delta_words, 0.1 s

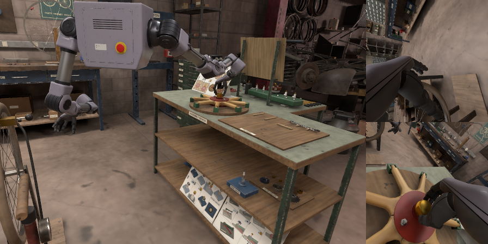R 272 335 1577, 0 100 0, -88 0 48, 35, tips 15 22 124, 23 72 125, 5 71 125, -11 40 65, -27 38 59. L -704 565 1338, -9 85 -52, 92 -12 -36, 96, tips 15 12 123, 26 -105 124, 5 -106 125, -16 -106 122, -40 -102 103. Base. Camera 1232, 1 33 94, 100 -4 0

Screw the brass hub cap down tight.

R right 1 down 1 cw 14 close 16t501510498i500495499m500494498r500500497l500500497 L right 0m500500500 B500500500
